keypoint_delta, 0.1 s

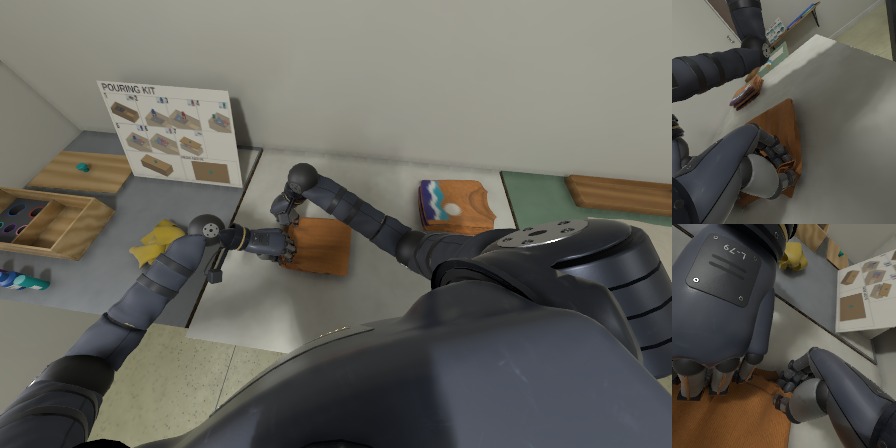R -139 616 357, 20 98 -6, -94 21 28, 8, tips 15 36 124, 21 59 125, 4 59 125, -13 59 121, -28 60 109. L -153 617 236, 16 99 2, -98 16 -10, 9, tips 15 -36 124, 21 -60 125, 4 -59 125, -13 -59 122, -28 -60 109. Base. Head -25 60. Camera 639, 0 87 50, 100 0 0

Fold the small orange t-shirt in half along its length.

R504499498500502501472503508t500488501i500506500m500505500r500506500l500507500 L504498502473502498499503498t500508500i500494500m500493500r500494500l500493500 B500500500
